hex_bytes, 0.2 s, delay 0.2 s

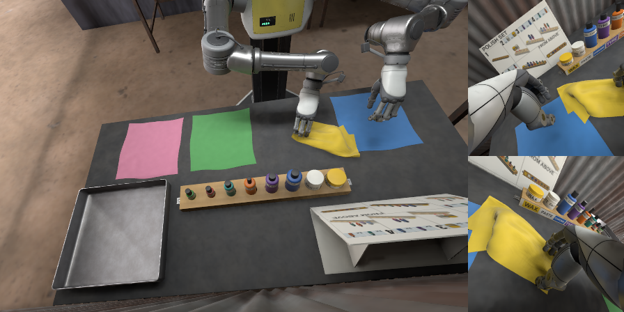R 190 741 534, -1 100 -3, -37 -3 -93, 59, tips 12 13 134, 25 89 135, 6 89 135, -12 89 131. L 382 637 501, -9 100 -1, 1 1 100, 35, tips 14 -26 134, 25 -76 135, 7 -76 136, -11 -77 131. Base. Camera 759, -11 86 49, 99 12 0

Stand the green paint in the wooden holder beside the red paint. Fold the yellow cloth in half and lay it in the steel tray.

80080080080080080082F8078417FF8007BE8007FF7B98048007C47FF800800800800800800AA8800800800800800800800800800800800800800800800
